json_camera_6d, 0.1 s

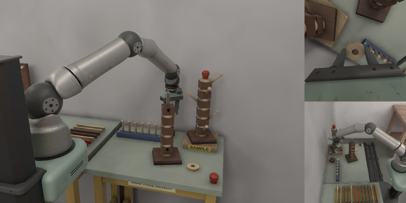R 98 60 1396, 0 95 32, -91 13 -39, 52. Base. Camera 1391, 1 -95 -32
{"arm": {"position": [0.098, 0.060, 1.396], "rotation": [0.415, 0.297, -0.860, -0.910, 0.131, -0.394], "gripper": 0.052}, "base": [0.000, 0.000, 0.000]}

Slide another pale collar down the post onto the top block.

{"arm": {"position": [0.105, 0.008, 1.388], "rotation": [0.339, 0.305, -0.890, -0.941, 0.102, -0.323], "gripper": 0.042}, "base": [0.000, 0.000, 0.000]}
